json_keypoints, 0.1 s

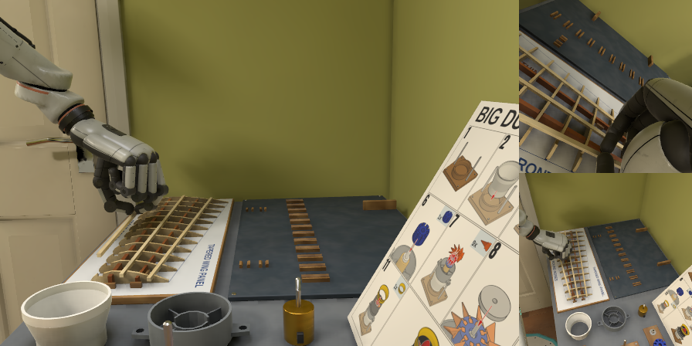R 427 253 43, 3 -5 -100, 97 -24 4, 0, tips 24 54 154, 26 76 157, 10 63 95, -14 59 84, -31 58 76. Base. Camera 535 -631 288, 15 97 -19, 99 -16 -3
{"arm": {"points": [424.4, 258.8, 163.2, 417.7, 255.1, 43.0, 437.1, 250.3, 43.8], "thumb": [24.0, 54.4, 154.2], "index": [26.3, 76.1, 156.6], "middle": [9.6, 62.8, 94.9], "ring": [-14.4, 59.1, 83.8], "little": [-30.6, 57.6, 76.0]}, "base": [0.0, 0.0, 0.000]}

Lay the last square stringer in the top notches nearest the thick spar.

{"arm": {"points": [420.8, 258.9, 159.6, 414.0, 255.2, 39.4, 433.2, 250.0, 40.2], "thumb": [24.5, 56.8, 152.9], "index": [26.4, 73.3, 155.2], "middle": [9.5, 62.8, 94.7], "ring": [-14.7, 59.5, 83.5], "little": [-29.9, 57.5, 76.0]}}
